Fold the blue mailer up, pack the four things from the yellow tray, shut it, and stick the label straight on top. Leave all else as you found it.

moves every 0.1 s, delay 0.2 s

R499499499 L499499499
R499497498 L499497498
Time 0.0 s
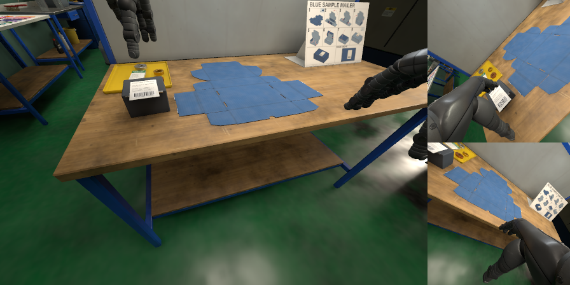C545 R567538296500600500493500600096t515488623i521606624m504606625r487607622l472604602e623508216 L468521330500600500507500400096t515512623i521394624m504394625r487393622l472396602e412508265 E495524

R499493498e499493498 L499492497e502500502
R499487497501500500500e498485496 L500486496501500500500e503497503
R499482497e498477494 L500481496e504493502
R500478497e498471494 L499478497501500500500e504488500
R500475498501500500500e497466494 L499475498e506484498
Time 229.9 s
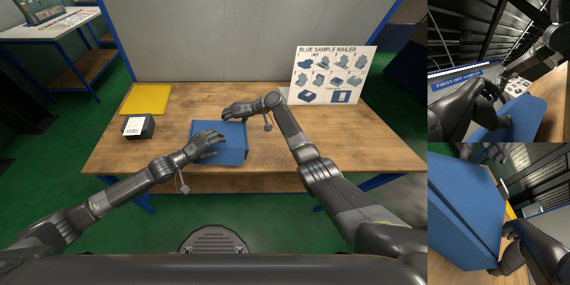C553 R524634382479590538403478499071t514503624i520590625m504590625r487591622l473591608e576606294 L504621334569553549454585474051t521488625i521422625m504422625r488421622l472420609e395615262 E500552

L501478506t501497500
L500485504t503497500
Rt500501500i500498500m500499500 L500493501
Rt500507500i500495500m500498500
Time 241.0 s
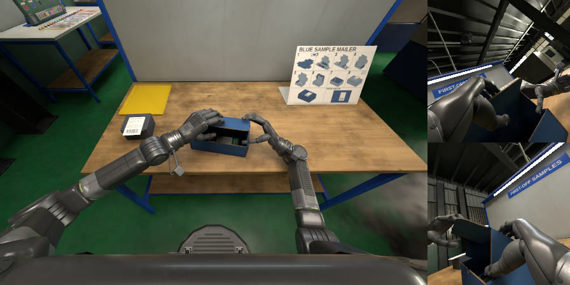C553 R532617352402517514498430571078t515499625i521592625m504593625r487595622l472595607e572632254 L502601339570553547453585475047t515484625i521422625m504422625r488421622l472420609e391607270 E500552

R501499500t500506501i500500501m500503500 L503449503
Rt500510501m500499500 L507454516
Rt500509500i500496500m500497500r500499500l500499500 L511469530
Rt500507500i500496500l500498500 L513487539
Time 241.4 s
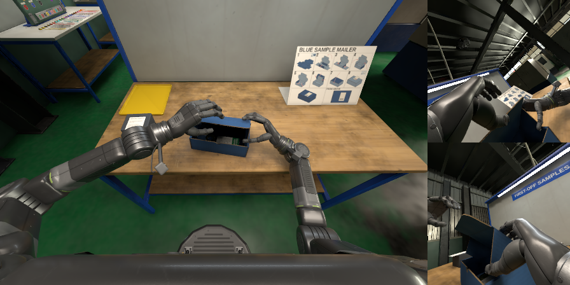C553 R533616352403520514495426567074t515502625i521590626m504592625r487589622l473591609e573632255 L501584332574553541451585480047t515484625i521422625m504422625r488421622l472420609e384595275 E500552

Ri500495500m500497500l500498500 L511506540
Rt499507500i500494500m500497500l500498500 L508517532
L504516519
Rm500497500r500498500l500498500 L501507507
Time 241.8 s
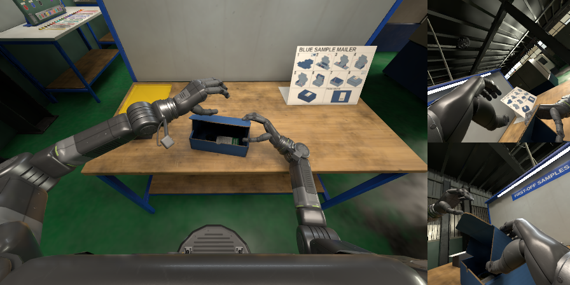C553 R532616352403520514495426567068t516506625i521589626m504590625r487589622l473589609e573632255 L504577343574553541451585480047t515484625i521422625m504422625r488421622l472420609e388585287 E500552

Rt499508500
hold
Ri500494500
hold
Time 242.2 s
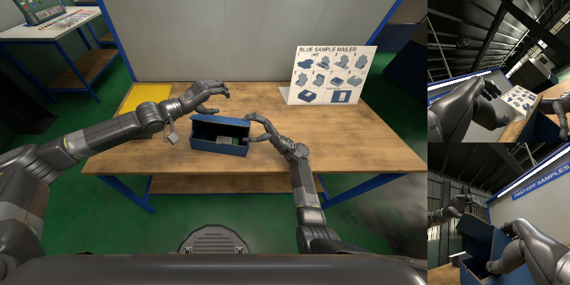C553 R532616352403519514495426567067t516506625i521588626m504589625r487589622l473587609e573632255 L506582350574553541451585480047t515484625i521422625m504422625r488421622l472420609e390583290 E500552

hold
L501499499
R501500498
hold
L501499499
hold
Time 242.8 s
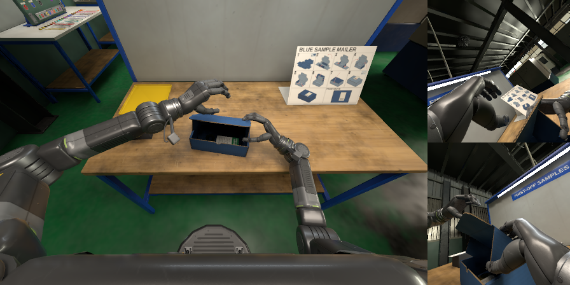C553 R532616352403519514495426567067t516507625i521588626m504589625r487589622l473587609e573632255 L506582350574553541451585480047t515484625i521422625m504422625r488421622l472420609e390583290 E500552

hold
L499508492500501500500
L498516485500503500500
L498521483
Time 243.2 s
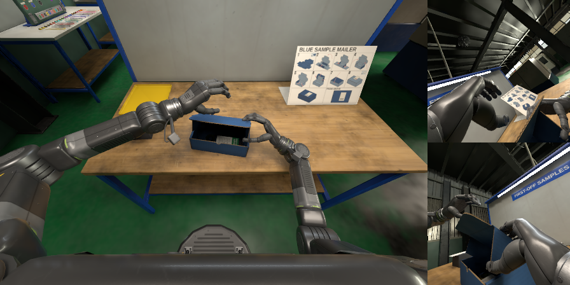C553 R533616352403519514495426567067t516507625i521588626m504589625r487589622l473587609e573632254 L506582350574553541451585480047t515484625i521422625m504422625r488421622l472420609e390583290 E500552

L499519487
L499519491
L499519495
L500519498
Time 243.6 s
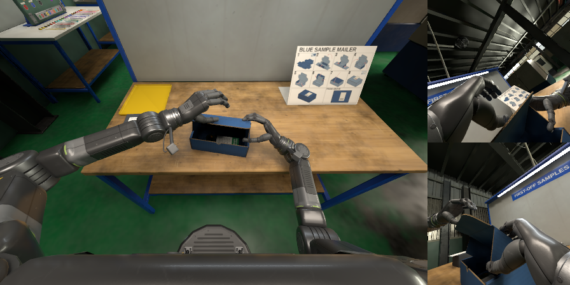C553 R533616352403520514495426567067t515506625i521588626m504589625r487589622l473587609e573632254 L505589345575553539451585481047t514484625i521422625m504422625r488421622l472420609e388586287 E500552

L501520501t501502500
L502519505t501503500
Rt502509500 L503518509t500504500
L503516513t499506500
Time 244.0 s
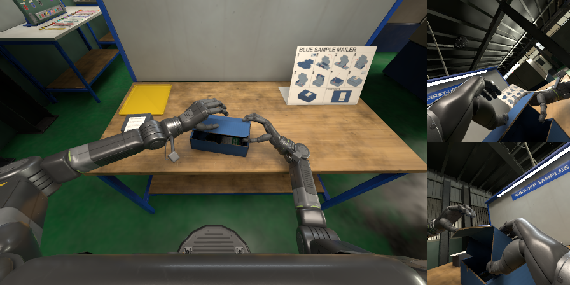C553 R533617352403520514495426567067t514506625i521587626m504589625r487589622l473587609e573632255 L505595344575553539451585481044t515481624i521422625m504422625r488421622l472420609e388589285 E500552

L504515515t498508500
Rt504509500 L504513518t496510500
L504510519t495510501
L503507514t494510501
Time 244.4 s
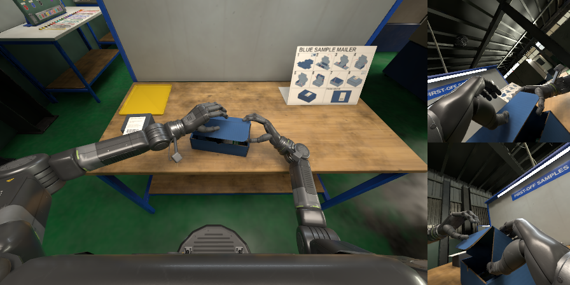C553 R533617352403520515495426567067t514505625i521587626m504589625r487589622l473587609e573632255 L506602348576553539451585481042t519479624i521422625m504422625r488421622l472420609e391588288 E500552

Ri500496500 Lt493509501
R500498499 Lt492507500
Lt491505500
Lt491503500
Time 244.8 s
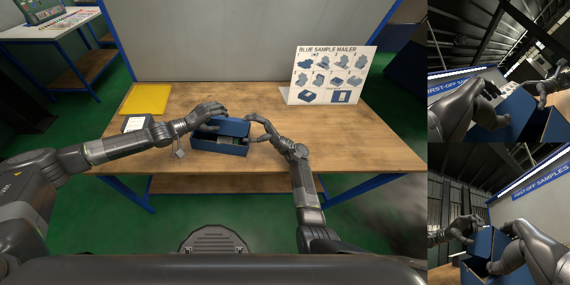C553 R533616352403519515495426567067t515506625i521587626m504589625r487589622l473587609e573632255 L507604352576553538450585481049t519486624i521422625m504422625r488421622l472420609e393587291 E500552

hold
Lt492500499
hold
Lt493499499
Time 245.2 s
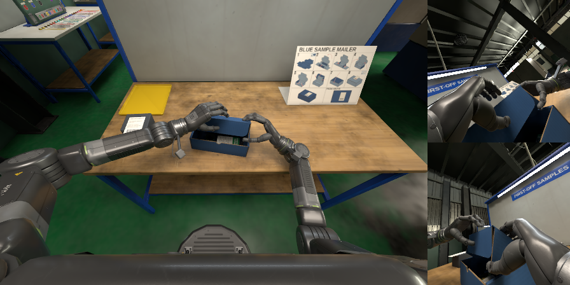C553 R533616352403519514495426567067t516506625i521588626m504589625r487589622l473587609e573632255 L507604352576553539451585481051t516488625i521422625m504422625r488421622l472420609e393587291 E500552

Rt501504500i500497500m500499500r500499500 L500498500t493499499
Rt499500500i500499500m500499500r500499500l500501500 L499498498t493498499
Rt500499500i500501500m500501500r500501500 L499497496
Rt500498500i500501500m500502500r500502500 L498497495t495497500
Rt500498500i500502500m500502500r500503500l500502500 L499497495
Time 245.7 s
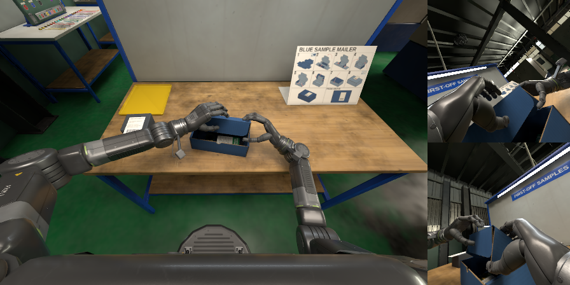C553 R533616352403519514495426567068t516506625i520588626m504589625r487589622l473587609e573632255 L507604352575553539450585480050t514487624i521422625m504422625r488421622l472420609e393587290 E500552

Rt500497500i500502500m500503500r500503500l501501500 L499497495t497497500
R506499498t500494500i500505500m500504500r500504500l500507498 L499497496
R517498497i501505500l500507498 Lt499497500
R526497499502500497500
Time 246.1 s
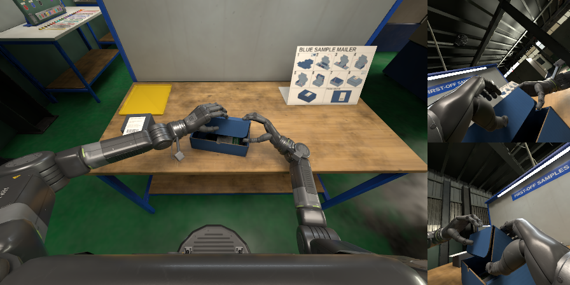C553 R533616352403520514495426567073t516504625i520591626m504592625r487592622l473589609e573632255 L506604350575553539450585481049t512486624i521422625m504422625r488421622l472420609e392588289 E500552

R529497504504499493500i501500500 Lt500498500
R528496510506498489500i500499500 Lt501499500
R526496515507497485500t499500500
R524496517508496483500 Lt501500500
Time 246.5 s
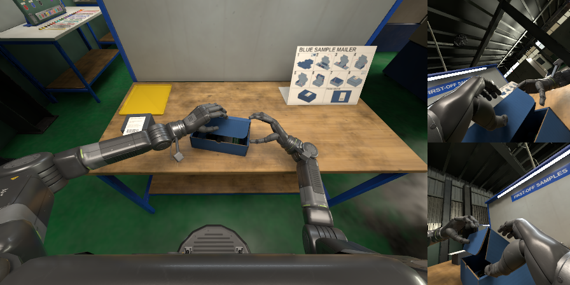C553 R539616351403522514493425566081t516499625i521596626m504595625r487595622l473596606e578630256 L506604349575553539450585481047t512484624i521422625m504422625r488421622l472420609e391588289 E500552

R522496518509496482500 Lt501500500
R520496518509497482500
R515496519509497482500
R510496520509497482500 Lt500501500
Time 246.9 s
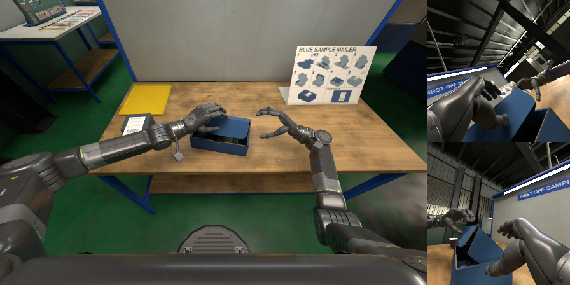C553 R550615358410542513473423557081t515499624i521595626m504595625r487595622l473596606e587623266 L506604349575553539450585481046t514483624i521422625m504422625r488421622l472420609e391588288 E500552

R505496521509497483500
R501497521509497483500
R499497521509497482500
R498497521509497482500 Lt500502500
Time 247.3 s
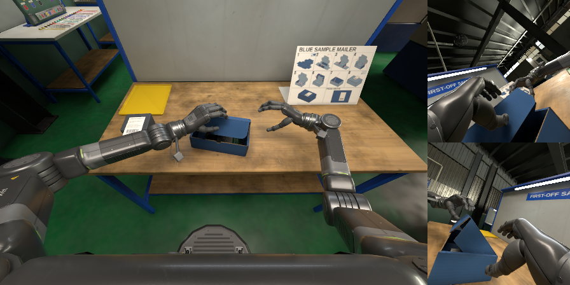C553 R555615366421560516452425546081t515499624i521595626m504595625r487595622l473596606e591615276 L506604349575553539450585481046t515483624i521422625m504422625r488421622l472420609e391588288 E500552

R497498521509497482500
R493500522509497482500
R489502522509497482500
R485504522509497483500 Lt499501500
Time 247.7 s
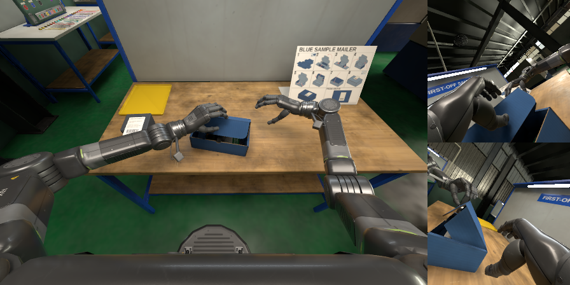C553 R556615373435573520436433537081t515499624i521595626m504595625r487595622l473596606e592607285 L506604349575553539450585481046t515483624i521422625m504422625r488421622l472420609e391588288 E500552

R482506521509497483500
R478508521509497483500
R476510520509497483500
R475514516508497483500 Lt498501500
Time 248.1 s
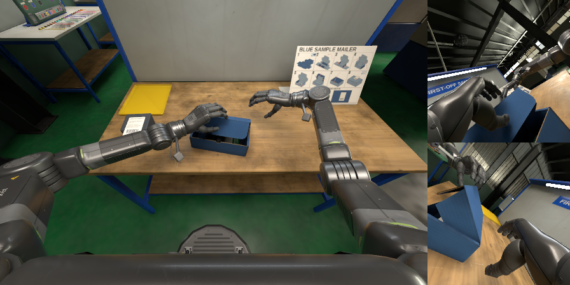C553 R551617384455585527418448525081t515499624i521595626m504595625r487595622l473596606e588601292 L506604349575553539450585481047t516484624i521422625m504422625r488421622l472420609e391588288 E500552

R472520509508497484500
R469527503507497486500
R466531499507497487500
R472525497505498491500
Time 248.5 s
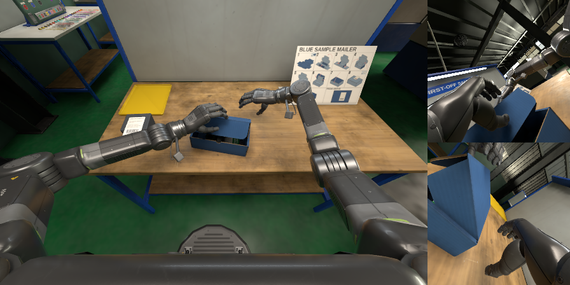C553 R542623390473590535407466517081t515499624i521595626m504595625r487595622l473596606e582598297 L506604349575553539450585481047t516484624i521422625m504422625r488421622l472420609e391588288 E500552

R485514497503499495500
Lt497502500
hold
hold
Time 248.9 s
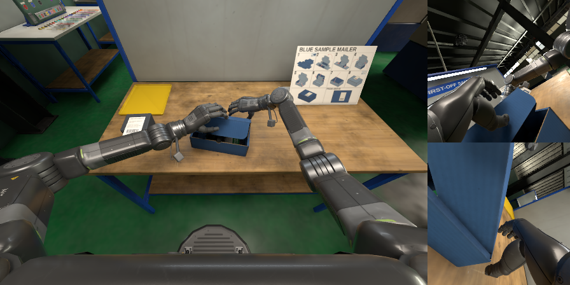C553 R533633391484590541403478512081t515499624i521595626m504595625r487595622l473596606e577602296 L506604349575553539450585481047t516484624i521422625m504422625r488421622l472420609e392588288 E500552

R500499499
R500499498
R500502493500502500500e507505493
R500504489500504500500 L501500500
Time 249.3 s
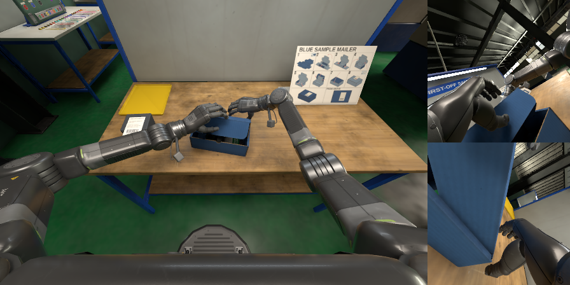C553 R532633391484590541403478512081t515499624i521595626m504595625r487595622l473596606e577602296 L506604349575553539450585481047t515484624i521422625m504422625r488421622l472420609e391588288 E500552

R500504490 L501505503500502500500
L501510507501504500500
L501513510t497501500
Rt501500500 L502513509
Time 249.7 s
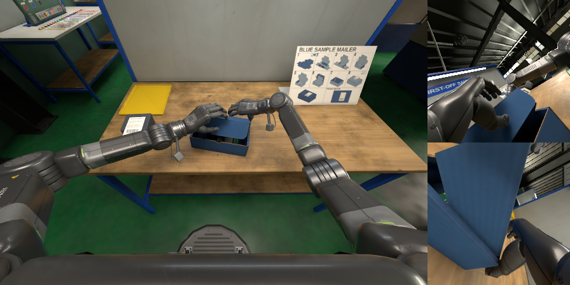C553 R532635388486590541404478516081t514499624i520595626m504595625r487595622l473596606e580605293 L506605350576553538450585481047t515484624i521422625m504422625r488421622l472420609e392588289 E500552

L502515505
L501519501500500500500t496502500
Rt501500500 L500521497t495502500
Ri502500500 L499520495
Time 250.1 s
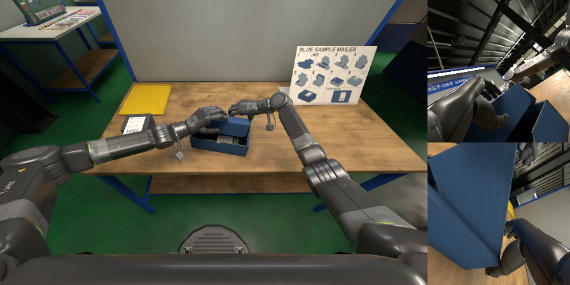C553 R532635388486590541404478516081t514499624i520595626m504595625r487595622l473596606e580605293 L507610352577553536450585483047t516484624i521422625m504422625r488421622l472420609e394586292 E500552

L499516494i501501500e502505499
L499513494
hold
L500503498
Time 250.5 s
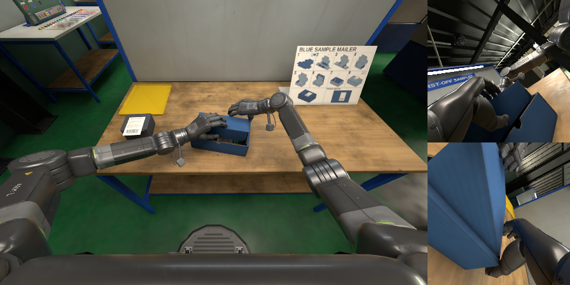C553 R532635388486590541404478516081t515499624i521595626m504595625r487595622l473596606e580605293 L506617350577553536450585483048t515485624i521421625m504422625r488421622l472420609e395589291 E500552

Rt501499500i501499500 Li500502500
Ri501499499
hold
L499499498497500502500t496506500i500495500m500494500r500495500l501496500
Rt501500500 L499499494490501504500t497507500i499494500
L498499491484501506500t497507500i499494500l500496500
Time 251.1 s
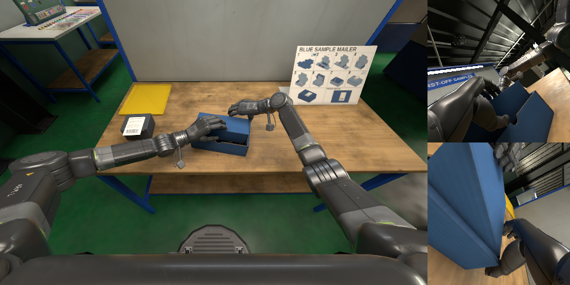C553 R532635388486590541404478516081t515498624i521594625m504595625r487595622l473596606e580605293 L506619350577553536450585483048t515485625i521422625m504422625r488421622l472420609e395590291 E500552

Ri501502501 L498499490482501506500i500498500l500497500
R503494501 L497504491484501507500
R508485505 L497512492487501507500t502506500
R513476505499499499500i499499500 L498519494491501507500t503506500
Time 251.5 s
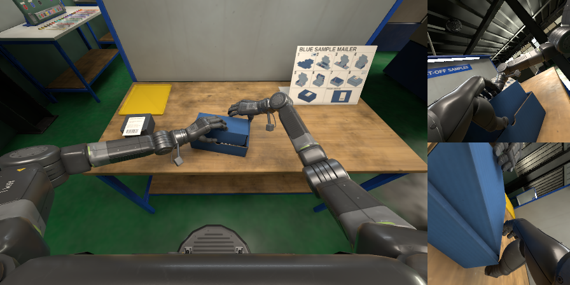C553 R532635387486590541404478516081t516498624i522595625m504595625r487595622l473596606e580605293 L505619347573563526445577469057t511489625i521416625m504416625r488417622l473415609e393584292 E500552

R514472499496499498500t499500500 L499524495495501507500t504510500i500502500
R515471493494500497500 L500528495497501506500t506515500
R515471489492501497500 L501532496498501505500t506521500i499504500m499502500
R513477490493501497500 L502533496t507528501
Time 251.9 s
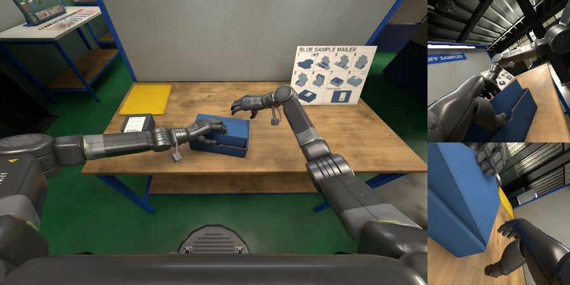C553 R537628389486591539403479515081t516498624i521595625m504595625r487595622l473596606e582601296 L504622346568571517438569461048t511478623i522414625m505415625r488417622l473414609e393577295 E500552

R508487495 Lt507534502i499505500m499503500
Lt507540502
R501503503 L502501502500500500500t507543502i500509500m500507500r500502500l500503500
Lt507547500i500509500m500508499
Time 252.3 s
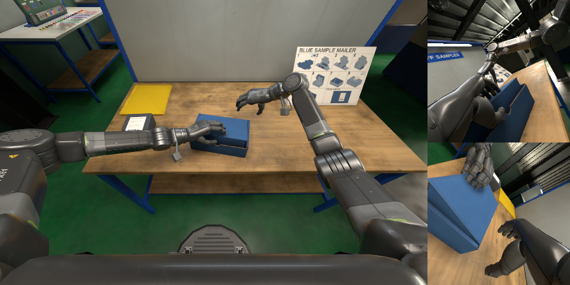C553 R541619385490594532403484518081t515498624i521595625m504595625r487595622l473596606e586597298 L504624347566574516435566462038t513467620i521414625m504414626r488417622l473414609e394575298 E500552

Lt505546497
Lt501533495i500499500m501500500
Lt497525495i500497500m500497500
L497506497t496516496m500497501
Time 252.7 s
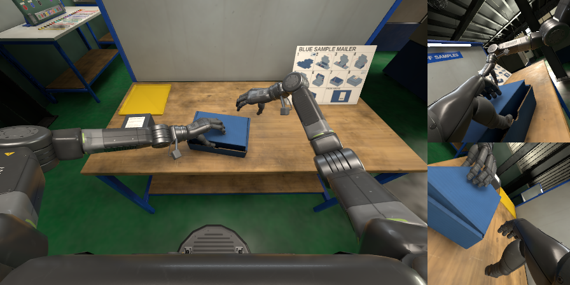C553 R541620385490594531403484518081t515498624i521595625m504595625r487595622l473596606e585597296 L504622346565574515435565462054t523492625i521423625m504422625r488418622l473417609e393573297 E500552

L498505498t495513496i500498500
Lt495510497
L498504499t494507497
L498503499t494504497
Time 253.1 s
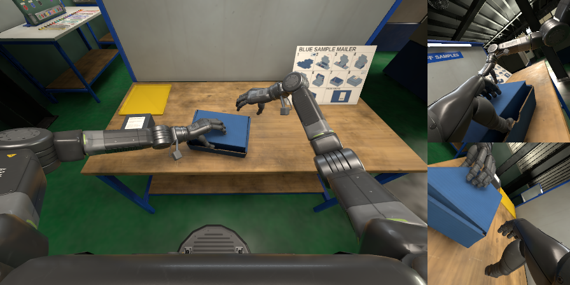C553 R541620385490594531403484517081t515498624i521595625m504595625r487595622l473596606e585597297 L504622346566574516435566462061t522495624i521420625m504419626r488418622l473417609e393575297 E500552

L498502499t494507498
L498502499t494507498
L499502499t494507498
L499502499t494507498
